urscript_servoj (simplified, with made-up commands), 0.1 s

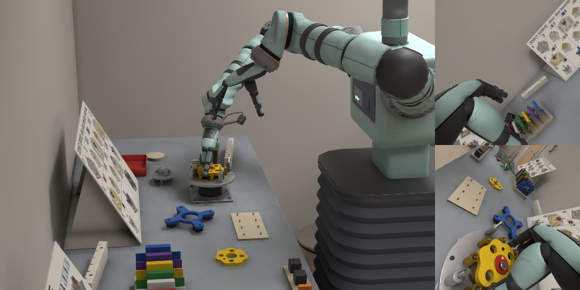R joints 67 75 -91 102 121 -29 -37, 444 -249 88, 0 0 -100, 43 90 0, 49, tips 13 -2 104, 13 81 106, 5 37 58. L joints 100 88 -70 126 111 -92 91, 437 239 404, 0 0 -100, -100 0 0, 81, tips 13 10 103, 18 -89 104, 3 -90 105. Torso joints 304. Base. Camera 643 1691 859, -11 -93 -34, -99 11 0
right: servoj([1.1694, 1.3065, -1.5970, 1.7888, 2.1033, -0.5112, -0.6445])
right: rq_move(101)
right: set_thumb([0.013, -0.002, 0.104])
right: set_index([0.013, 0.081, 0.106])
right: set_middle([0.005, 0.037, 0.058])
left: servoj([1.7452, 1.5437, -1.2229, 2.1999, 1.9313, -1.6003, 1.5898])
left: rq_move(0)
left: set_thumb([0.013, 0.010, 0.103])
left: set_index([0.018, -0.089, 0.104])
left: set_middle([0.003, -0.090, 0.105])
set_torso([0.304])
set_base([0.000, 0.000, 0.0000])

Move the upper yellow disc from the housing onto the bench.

right: servoj([1.1728, 1.3076, -1.5979, 1.7911, 2.1020, -0.5124, -0.6399])
right: rq_move(148)
right: set_thumb([0.013, 0.006, 0.106])
right: set_index([0.013, 0.076, 0.107])
right: set_middle([0.006, 0.037, 0.056])
